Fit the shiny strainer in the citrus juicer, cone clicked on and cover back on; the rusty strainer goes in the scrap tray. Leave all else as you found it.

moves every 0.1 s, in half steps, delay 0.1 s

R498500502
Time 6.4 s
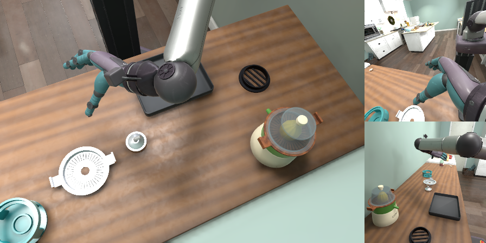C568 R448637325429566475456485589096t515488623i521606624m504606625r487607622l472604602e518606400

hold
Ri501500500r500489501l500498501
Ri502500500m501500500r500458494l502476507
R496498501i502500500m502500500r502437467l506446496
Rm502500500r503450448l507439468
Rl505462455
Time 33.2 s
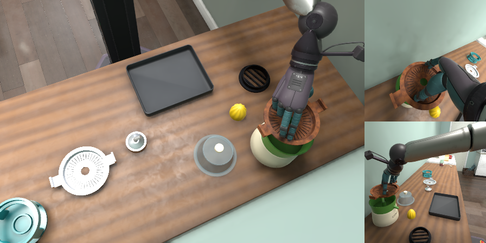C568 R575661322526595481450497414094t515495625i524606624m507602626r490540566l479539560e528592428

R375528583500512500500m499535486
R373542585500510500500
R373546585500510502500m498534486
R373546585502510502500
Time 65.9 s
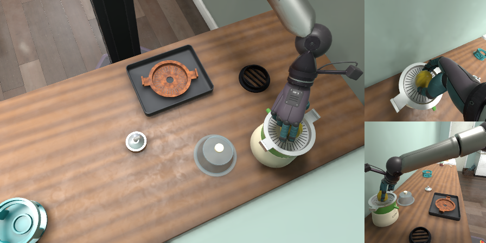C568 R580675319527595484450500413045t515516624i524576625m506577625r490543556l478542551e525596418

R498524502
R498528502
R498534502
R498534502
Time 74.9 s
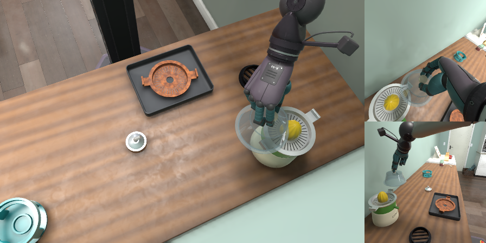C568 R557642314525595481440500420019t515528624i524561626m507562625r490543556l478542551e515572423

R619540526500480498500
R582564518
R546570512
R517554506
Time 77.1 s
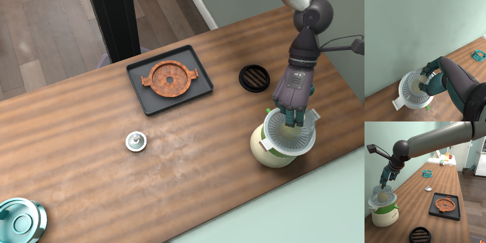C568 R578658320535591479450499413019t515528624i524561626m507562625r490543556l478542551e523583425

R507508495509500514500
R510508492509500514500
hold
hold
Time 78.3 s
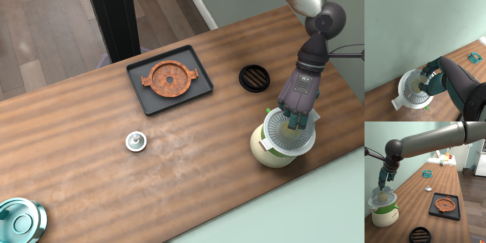C568 R579660319527595484450499413021t516527624i525562626m506563625r490543556l478542551e523588420

R498496502t500495500i500505500m500505500
Rt500483500i501516500m500518500r500498504l500498504
Rt500483500i499521499m500520500r500499504l500499503
Rt500489500i499516499m500515500r500498507l501498506
R496494501t500501500i499502500m500501500r500500504l500500503
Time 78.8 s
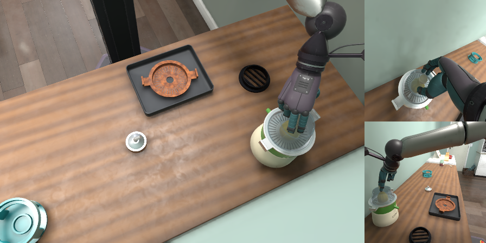C568 R579659319527595484450499413050t515513625i525577626m507579625r490542559l478540554e523588420

R496476501t500493500i500508500m500508500r500500503l500500503
R493454505t500480499i500519500m500520500r500500502l500500502
R482426515t500477499m500523500r500500502
R469410530t500485498
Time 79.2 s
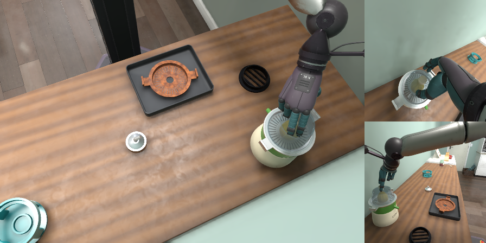C568 R579658319527595484450499413065t515507625i524587626m507587626r490541563l478540557e523586420

R450410550i500505499r500499501l500500501
R432422565r500499501
R422436577
R417444578l501499501
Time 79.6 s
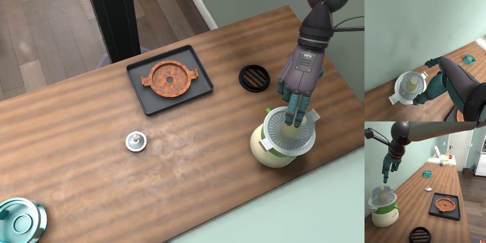C568 R575645324527595484450499413096t515488623i524605625m507606625r490541565l478540559e518574428

R427454570
R440462556
R461476538
R477488520
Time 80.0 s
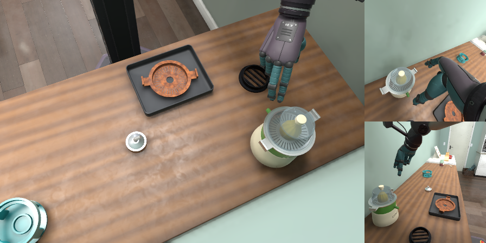C568 R562636336527595484450499413096t515488623i524605624m507606625r490540566l479539560e511561440

hold
R495498503
hold
hold
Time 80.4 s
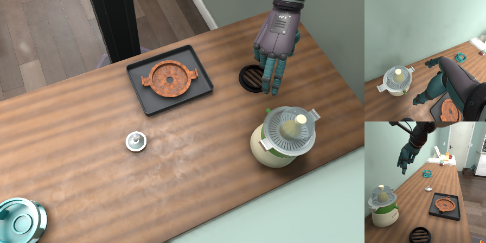C568 R560635338527595484450499413096t515488623i524605624m507606625r490540566l479539560e509559442

hold
hold
hold
hold
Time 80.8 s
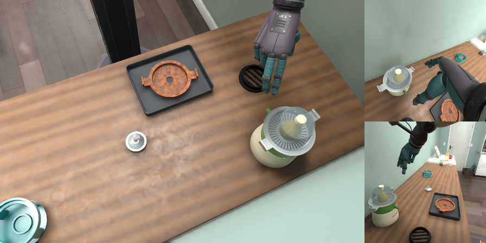C568 R560635339527595484450499413096t515488623i524605624m507606625r490540566l479539560e509559442

hold
hold
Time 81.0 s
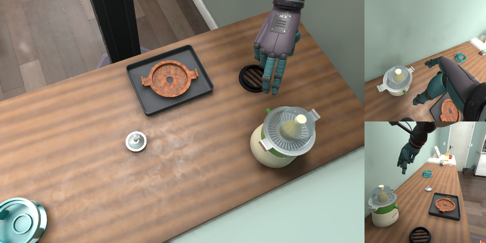C568 R560635339527595484450499413096t515488623i524605624m507606625r490540566l479539560e509559442

hold
hold
hold
hold
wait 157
done
